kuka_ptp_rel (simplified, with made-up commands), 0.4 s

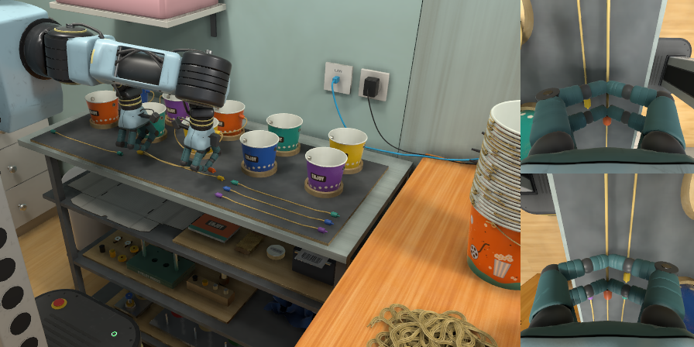R joints 83 81 -112 122 -103 63 -138, 355 -314 46, 0 9 -100, 100 0 0, 0, tips 19 -4 110, 19 7 111, -19 7 110, -19 -7 110. L joints 74 1 -102 90 -106 73 -88, 355 -103 46, 0 -9 -100, -100 0 0, 0, tips 19 5 111, 19 -7 111, -19 -7 110, -19 7 110. Torso joints 648. Base. Camera -575 -1047 707, 75 44 -50, 51 -86 1

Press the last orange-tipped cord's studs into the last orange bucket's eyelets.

R: PTP_REL {A1 -0.09, A2 0.04, A3 0.03, A4 0.08, A5 -0.08, A6 -0.02, A7 0.07}
L: PTP_REL {A1 0.03, A2 -0.12, A3 0.05, A4 -0.03, A5 0.03, A6 0.07, A7 0.07}
L: SET_thumb({thumb_x 0.0, thumb_y -1.0, thumb_z -1.5})
L: SET_index({index_x 0.0, index_y 1.8, index_z -1.7})
L: SET_middle({middle_x 0.0, middle_y 1.8, middle_z -0.7})
L: SET_ring({ring_x 0.0, ring_y -1.8, ring_z -0.8})
